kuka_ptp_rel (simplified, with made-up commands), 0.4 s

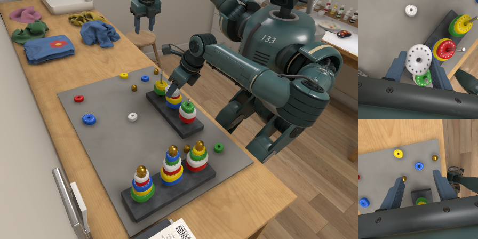R joints 138 47 -124 99 -70 96 117, 452 -302 255, 5 -21 -98, -97 -25 0, 54. L joints 108 36 -95 111 -83 68 24, 453 47 192, 25 -32 -91, -78 -62 1, 44. Torso joints 317. Base. Camera 716 672 700, -31 -65 -69, -93 37 6

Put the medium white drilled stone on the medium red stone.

R: PTP_REL {A1 0.03, A2 -0.03, A3 0.01, A4 0.04, A5 0.02, A6 0.01, A7 0.07}
L: PTP_REL {A1 -1.27, A2 -4.06, A3 5.58, A4 -4.69, A5 8.66, A6 3.48, A7 -20.25}
L: GRIP(34.5)
